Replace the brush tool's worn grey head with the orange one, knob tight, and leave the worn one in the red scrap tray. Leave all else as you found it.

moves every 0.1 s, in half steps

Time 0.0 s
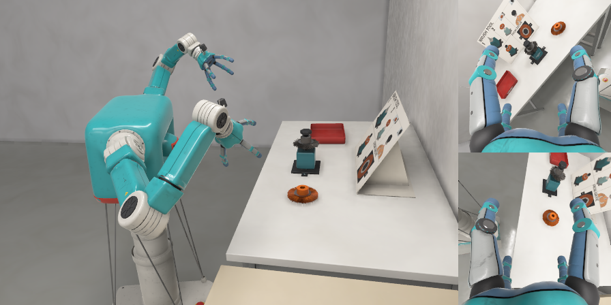C522 R501603526531565570572532439126t500427623i572500623m500572623r428500623e441617456 L489580665566559454450489414126t500573623i573500623m500427623r427500623e415579742

R498498500 L498498500
R498494500 L498494500
R498482500e500486500 L498482500e500486500
R498466500e498472502 L498468500e498470500
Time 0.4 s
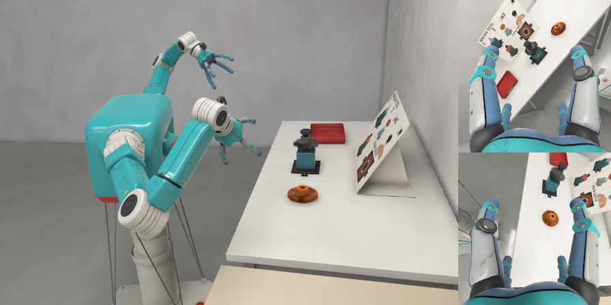C522 R501600526531565570572532439126t500427623i572500623m500572623r428500623e441616456 L489578665566559454450489414126t500573623i573500623m500427623r427500623e415578742

R498454500e498460502 L498454500e498458500
R498448500e500454502 L498446500e498452498
R500446500e502454502 L498444500e495450497
R500454498e500460502 L498454500e494454499
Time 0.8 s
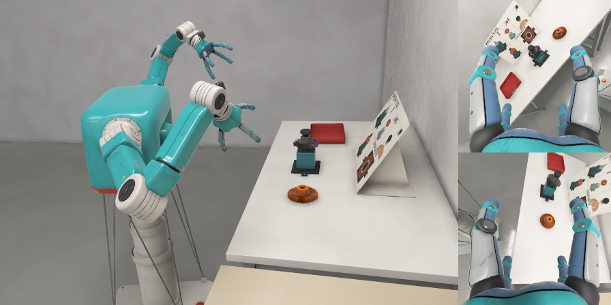C522 R501591526531565570572532439126t500427623i572500623m500572623r428500623e442606456 L489568665566559454450489414126t500573623i573500623m500427623r427500623e415568742

R498456500e498460500 L498458500e494454499
R498456500e498458500 L500456498e496454499
R500460500e498462500 L500460498e496458499
R500462500e498464500 L498460500e496462501
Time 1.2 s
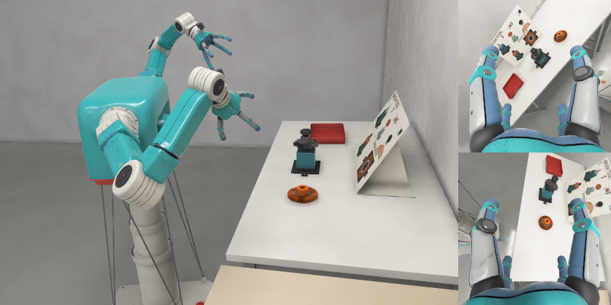C522 R501581526531565570572532439126t500427623i572500623m500572623r428500623e441597457 L489559665566559454450489414126t500573623i573500623m500427623r427500623e414558741

R498460500e498464500 L500462502e496460501
R498458500e498462500 L498458500e496458501
R500458500e498460500 L500458500e496456499
R500458500e498460500 L500458500e498458500
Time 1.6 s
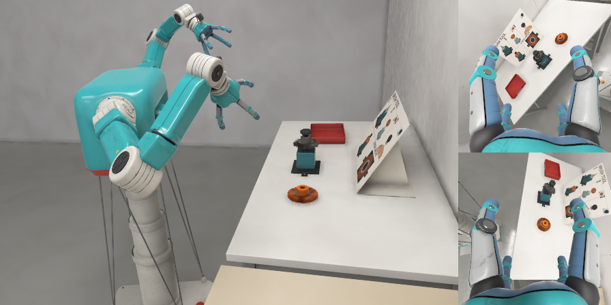C522 R501573526531565570572532439126t500427623i572500623m500572623r428500623e441589457 L489550665566559454450489414126t500573623i573500623m500427623r427500623e413549741

R500464500e496464501 L500464500e500462502
R500476500e494474501 L498474498e503474504
Le503490504
L500496500
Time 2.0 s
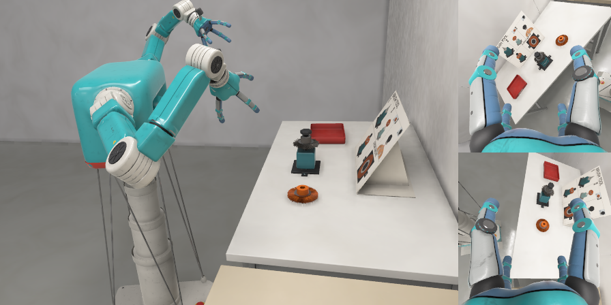C522 R501569526531565570572532439126t500427623i572500623m500572623r428500623e440583457 L489546665566559454450489414126t500573623i573500623m500427623r427500623e413543742

hold
hold
L498496500
B501500502
B509500511
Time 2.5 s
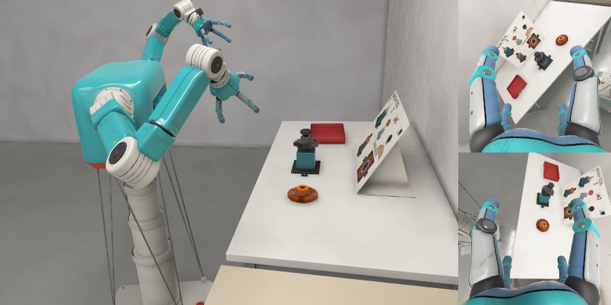C522 R501569526531565570572532439126t500427623i572500623m500572623r428500623e441583457 L489546665566559454450489414126t500573623i573500623m500427623r427500623e413543742

B521501528
L509500503 B533501546
R511502505 L509502505 B541501558
B545501566
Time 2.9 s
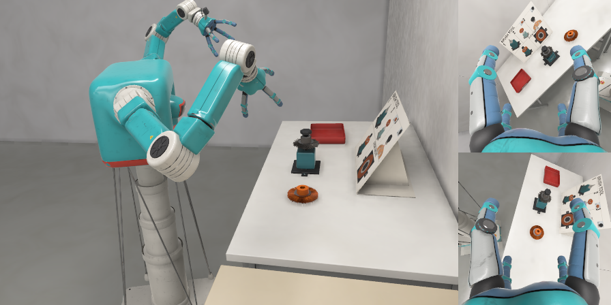C522 R521569538523565573578532447126t500427623i572500623m500572623r428500623e468583463 L495546675570559461460488409126t500573623i573500623m500427623r427500623e411544743

B544503565
B538504550
R498496502 B527505530
B515507504
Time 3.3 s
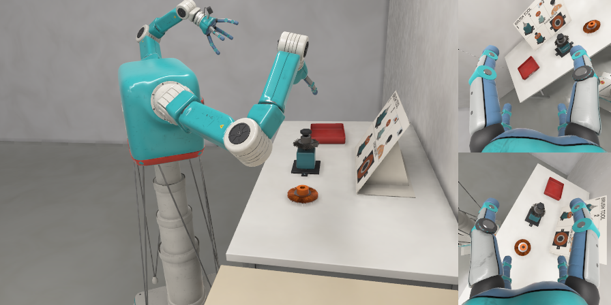C522 R547569559510565576586532461126t500427623i572500623m500572623r428500623e508583476 L497547689576559474476488404126t500573623i573500623m500427623r427500623e401544741

R491494493 L493494495 B513508491
L491494495 B523507492
B536507489
B542505481
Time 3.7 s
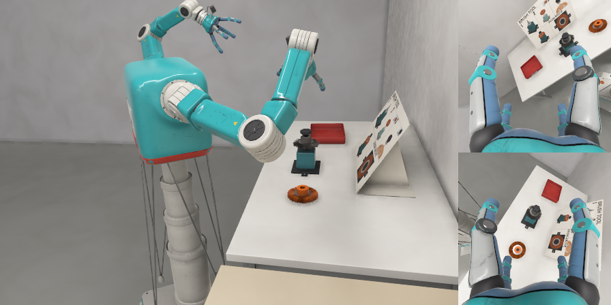C522 R552568562509564576587531463126t500427623i572500623m500572623r428500623e519583480 L499545692577559476478489403126t500573623i573500623m500427623r427500623e408543744

B538504479
B527504479
B514504475
B509504469
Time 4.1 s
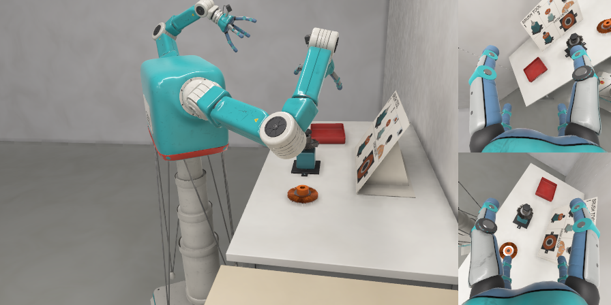C522 R566569566509565576587532462126t500427623i572500623m500572623r428500623e526583482 L515546696576560475477488403126t500573623i573500623m500427623r427500623e422543748

R496498498 B513502462
L508500501 B518502446
R506500499 B521502432
B522501424
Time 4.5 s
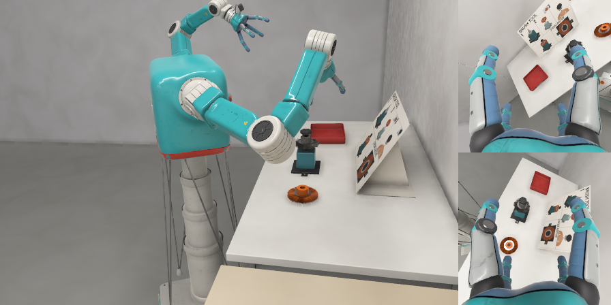C522 R566569554518565574581532452126t500427623i572500623m500572623r428500623e518583476 L531546689573559466466489407126t500573623i573500623m500427623r427500623e443543752

L496496498 B521499428
B518498441
B513497458
R498496502
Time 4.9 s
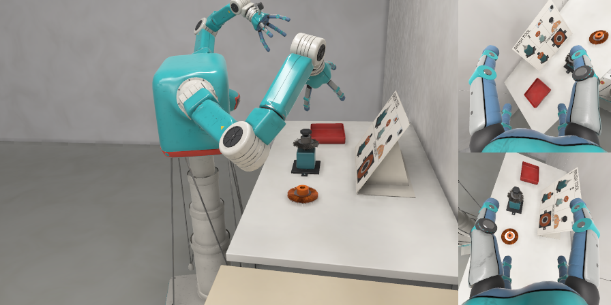C522 R563569539530565570573532439126t500427623i572500623m500572623r428500623e502583470 L550546678566560455451489414126t500573623i573500623m500427623r427500623e472542754

R496496503 L494496503
R496496503 L492496501
hold
hold
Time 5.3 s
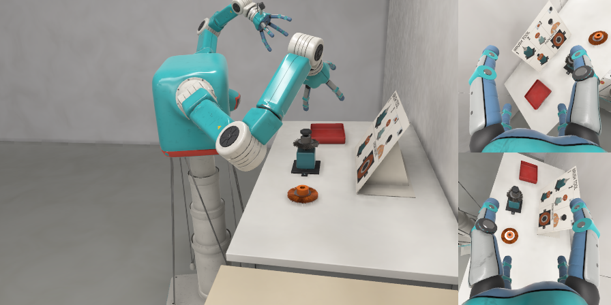C522 R562569539531565570572532439126t500427623i572500623m500572623r428500623e502583470 L551546678566559454450489414126t500573623i573500623m500427623r427500623e474543754

hold
hold
B500500500 E502503
E513520
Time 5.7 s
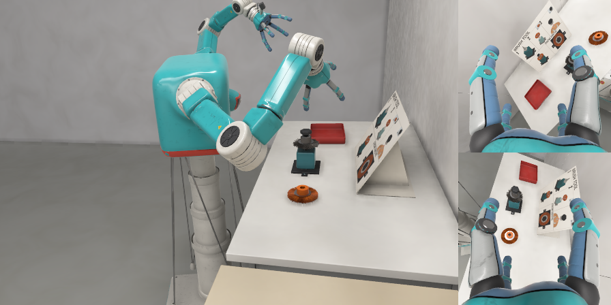C522 R563569539531565570572532439126t500427623i572500623m500572623r428500623e502583470 L551546678566559454450489414126t500573623i573500623m500427623r427500623e475543754

E530546
E543567
E545569
E533550
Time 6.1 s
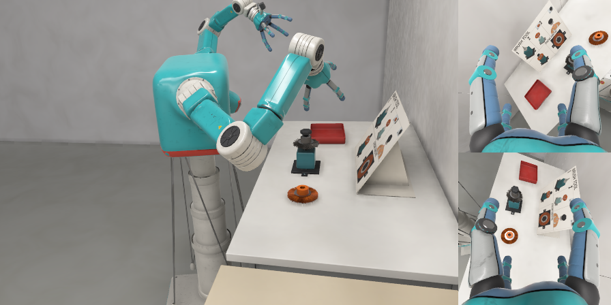C522 R563569539531565570572532439126t500427623i572500623m500572623r428500623e502583470 L551546678566559454450489414126t500573623i573500623m500427623r427500623e474543754

hold
hold
hold
hold
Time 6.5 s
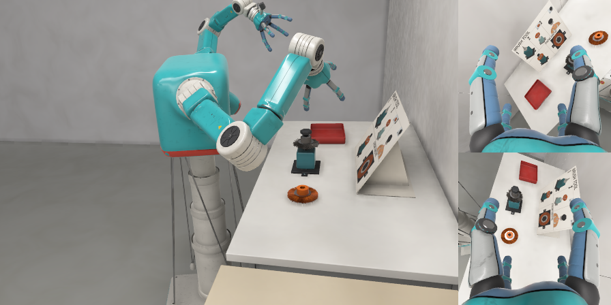C522 R563569539531565570572532439126t500427623i572500623m500572623r428500623e502583470 L551546678566559454450489414126t500573623i573500623m500427623r427500623e474543754

hold
hold
R511506525501512510500t500503500i497500500m500497500r503500500
R525516552505526522500t500512500i489500500m500489500r511500500
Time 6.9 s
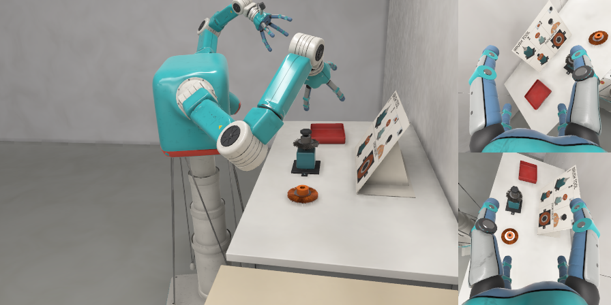C522 R563569539531565570571533438126t500427623i572500623m500572623r428500623e503582470 L551546678566559454450489414126t500573623i573500623m500427623r427500623e474543754

R536524574506536530500i488500500m500488500r512500500
R539532588508542535500t500510499i489500499m500489499r511500499
R535536596510544535500t500507499i490500499m500490499r510500499
R530538600510546533500t500506500i489500500m500489500r511500500e575506548
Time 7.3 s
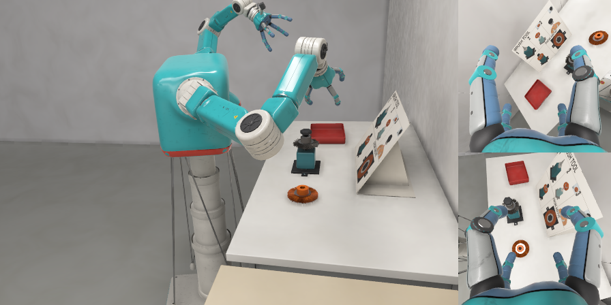C522 R571577558534570563538551423102t500442623i557500623m500557623r443500623e515578476 L551546678566559454450489414126t500573623i573500623m500427623r427500623e474543754

R522538601510546531500t500505500i488500500m500488500r512500500
R514540603512546531500t500505500i488500500m500488500r512500500
R504544600512546529500t500507500i488500500m500488500r512500500
R496546598512546527500t500508500i495500500m500495500r505500500
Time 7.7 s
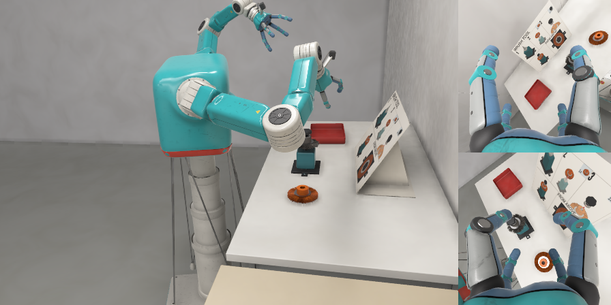C522 R575586579538573556498561421082t500448623i544500623m500544623r456500623e531580489 L551546678566559454450489414126t500573623i573500623m500427623r427500623e474543754

R486548597512548527500t500509500i495500500m500495500r505500500
R478550597512550527500t500509500
R471552592514552527500t500499500i497500500m500497500r503500500
R463552586516554527500t500508499i484500497m500484497r516500497
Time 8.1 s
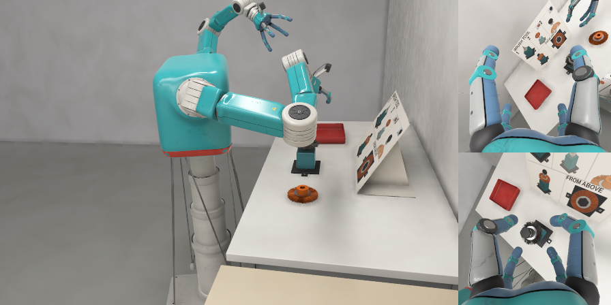C522 R572596597542576549464564432069t500458623i540500623m500540623r460500623e543586508 L551546678566559454450489414126t500573623i573500623m500427623r427500623e474543754

R456552576516556527500t500503500i499500500m500499500r501500500
R452550565516556527500t500510499i489500498m500489498r511500498e517550593
R463544552512554531500t500501500i507500501m500507501r493500501e509544587
R476540541506552536500e504536578
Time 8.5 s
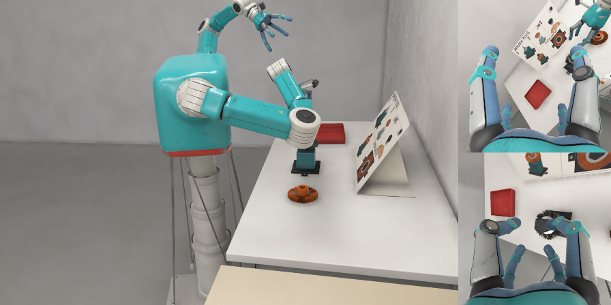C522 R563608613545580540429560462055t500463623i532500622m500532622r468500622e547595527 L551546678566559454450489414126t500573623i573500623m500427623r427500623e474543754

R492534530498548542500t500497501e508504565
R503530524492544544500e517464547
R511526519487542545500e518452541
R515524517485542545500e516448543
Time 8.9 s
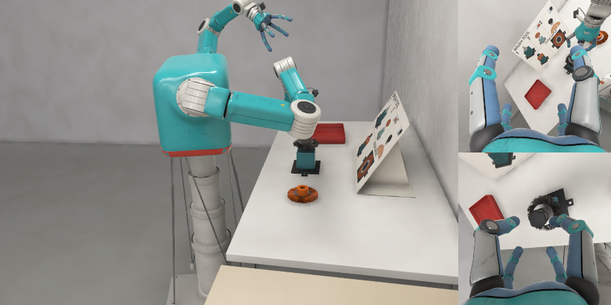C522 R562616618531592524406534490064t500461623i538500623m500538623r462500623e550591539 L551546678566559454450489414126t500573623i573500623m500427623r427500623e474543754

R515524515482542543500e511452545
R515522515480540537500e507458552
R513516513482532529500e503466546
R510510509487522519500e502470532
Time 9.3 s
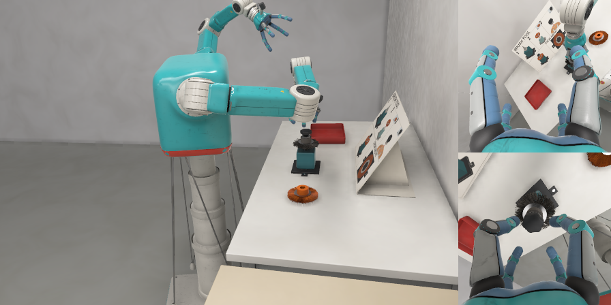C522 R566622621504600503402504520064t500461623i539500623m500539623r461500623e552582549 L551546678566559454450489414126t500573623i573500623m500427623r427500623e474543754

R504504502493512510500e501482514
hold
hold
R498498500500500500500
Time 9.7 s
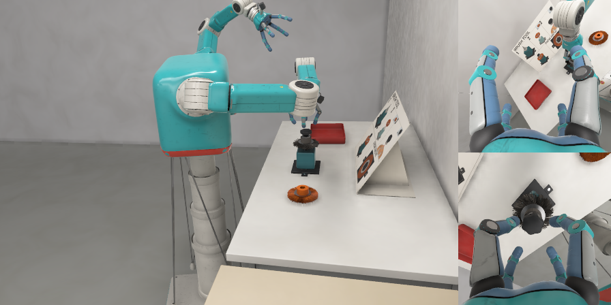C522 R566622622500600500403500525064t500461623i539500623m500539623r461500623e552579551 L551546678566559454450489414126t500573623i573500623m500427623r427500623e474543754

R500500500
R502512498
R504524496
R504528496500498500500
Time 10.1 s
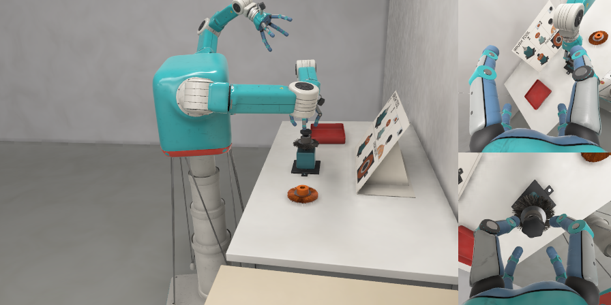C522 R567625621500600500403500525064t500461623i539500623m500539623r461500623e552581551 L551546678566559454450489414126t500573623i573500623m500427623r427500623e474543754

R502526498t500503500i497500500m500497500r503500500
R500520500t500508498i490500498m500490498r510500498
R498516500t500504500i497500500m500497500r503500500
R498510500t500510500i491500500m500491500r509500500
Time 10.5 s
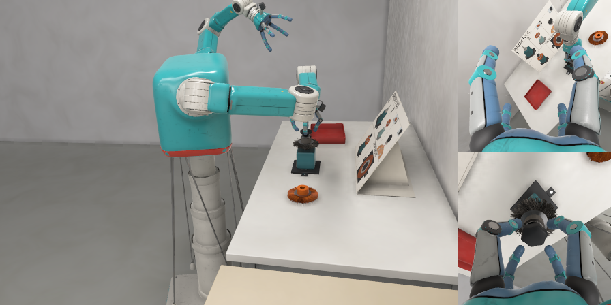C522 R568631621500600500403500524053t500467622i533500622m500533622r467500622e551583551 L551546678566559454450489414126t500573623i573500623m500427623r427500623e474543754

R500506500t500511501i490500501m500490501r510500501
Rt500512500i489500500m500489500r511500500
Rt500505500i489500500m500489500r511500500
Rt500508496i490500496m500489496r511500496
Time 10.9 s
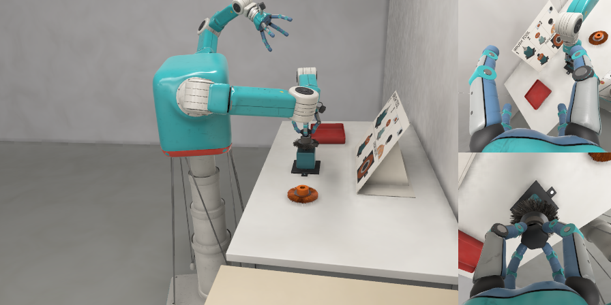C522 R568632621500600500403500524038t500475624i525500623m500527624r473500624e551584551 L551546678566559454450489414126t500573623i573500623m500427623r427500623e474543754

Rt500520489i474500486m500472485r528500485
R498498500500492500500t500526485i468500479m500466478r535500478
R498496500500454498500t500524486m500467479
R498496500500414498500i470500481
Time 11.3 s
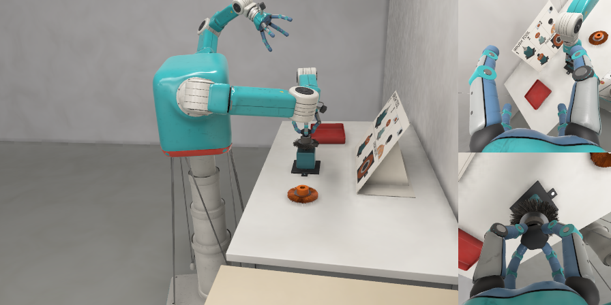C522 R568632621500600500401500511035t500476623i523500622m500525623r474500623e551584551 L551546678566559454450489414126t500573623i573500623m500427623r427500623e474543754

R498496500502392498500
R498494500502388500500i471500482
R496494500500388498500
R496496500500388498500t500525486i469500480m499467478r535500477
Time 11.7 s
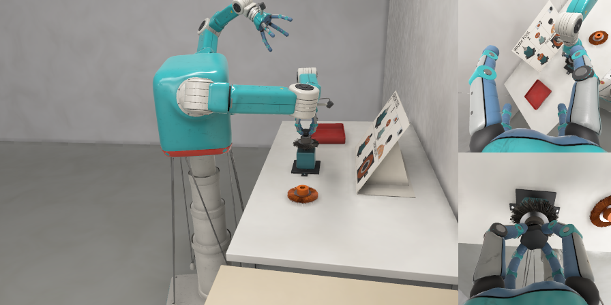C522 R568632621500600500423500436035t500476622i523500622m500524623r474500623e552581550 L551546678566559454450489414126t500573623i573500623m500427623r427500623e474543754

R496494500502386498500t500528483i465500476m499463474r539500472
R496494498502386498500t500531480i462500471m499460470r541500468e500500496
R496494498500388498500t500532479i460500469m499459468r542500467
R496494498500388498500
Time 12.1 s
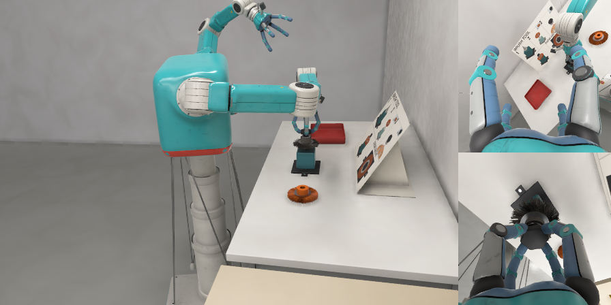C522 R568632621500600500496500400034t500476622i523500622m500524622r475500622e552580550 L551546678566559454450489414126t500573623i573500623m500427623r427500623e474543754

R496494498502386500500m499459468
R496494498502386500500
R498494498502388498500
R498494498502388498500
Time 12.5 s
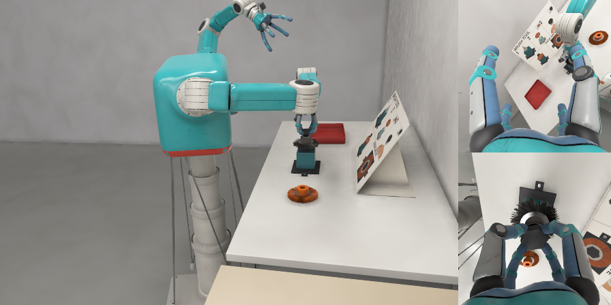C522 R568632621500600500571500430034t500476622i523500622m500524622r475500622e552578550 L551546678566559454450489414126t500573623i573500623m500427623r427500623e474543754

R498494498500388498500
R498494498500388500500
R498494496502386500500
R498494496502386498500
